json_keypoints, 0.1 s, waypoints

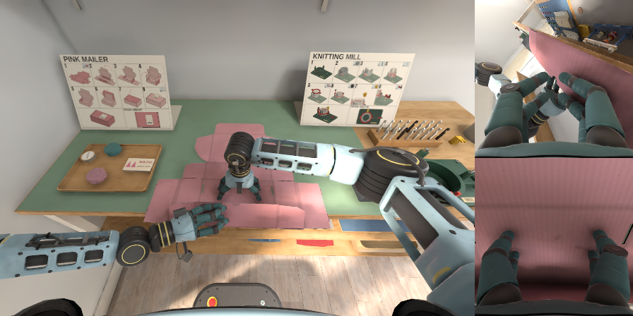R 426 -5 815, 0 0 -100, -1 -100 0, 112, tips 18 -67 131, 19 66 131, -19 66 131, -19 -67 131. L 332 49 865, 44 -87 -23, 56 46 -69, 14, tips 19 15 131, 19 -15 131, -19 -15 131, -19 15 131. Base. Head 0 51. Camera 127 1 1371, 63 0 -78, 0 -100 0
{"right": {"points": [425.6, -5.2, 934.7, 426.8, 60.3, 814.6, 425.1, -71.3, 814.9], "thumb": [18.4, -66.5, 130.8], "index": [18.6, 65.9, 130.9], "middle": [-18.6, 65.7, 131.4], "ring": [-18.6, -66.7, 130.6]}, "left": {"points": [279.6, 153.5, 891.9, 341.5, 56.7, 853.2, 322.4, 41.2, 876.4], "thumb": [18.6, 14.8, 130.8], "index": [18.6, -15.1, 131.3], "middle": [-18.6, -15.4, 130.8], "ring": [-18.6, 14.6, 131.0]}, "base": [0.0, 0.0, 0.000], "head": [0.001, 0.889]}

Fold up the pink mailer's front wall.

{"right": {"points": [425.2, -6.2, 929.1, 425.7, 59.9, 809.2, 424.4, -71.8, 809.0], "thumb": [18.6, -65.8, 131.2], "index": [18.6, 63.2, 131.4], "middle": [-18.6, 62.2, 132.7], "ring": [-18.6, -63.7, 132.6]}, "left": {"points": [290.5, 153.8, 888.0, 352.0, 57.0, 849.0, 332.8, 41.4, 872.2], "thumb": [18.6, 15.0, 130.9], "index": [18.6, -15.3, 131.4], "middle": [-18.6, -16.3, 131.5], "ring": [-18.6, 17.7, 131.6]}, "base": [-0.1, -0.1, 0.000]}
